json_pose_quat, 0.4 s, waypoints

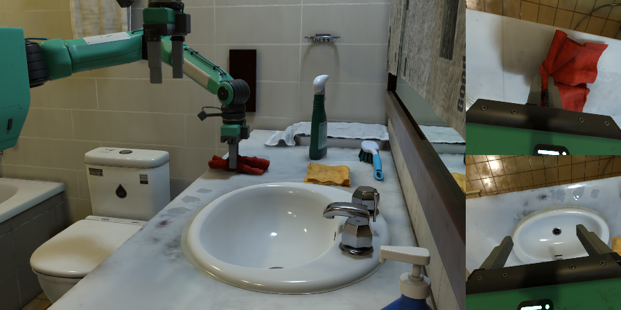R 603 -41 1114, 0 0 -100, 0 100 0, 110. L 644 369 826, 1 -1 -100, 5 100 -1, 8. Camera 920 -889 1181, -21 95 -25, 98 22 0
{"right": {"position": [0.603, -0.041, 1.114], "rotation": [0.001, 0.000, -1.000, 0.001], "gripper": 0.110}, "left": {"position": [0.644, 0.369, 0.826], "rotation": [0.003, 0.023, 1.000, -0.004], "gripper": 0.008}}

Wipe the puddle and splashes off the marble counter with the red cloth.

{"right": {"position": [0.601, -0.069, 1.114], "rotation": [0.000, 0.000, -1.000, 0.001]}, "left": {"position": [0.633, 0.329, 0.826], "rotation": [-0.001, 0.020, 1.000, -0.006], "gripper": 0.004}}
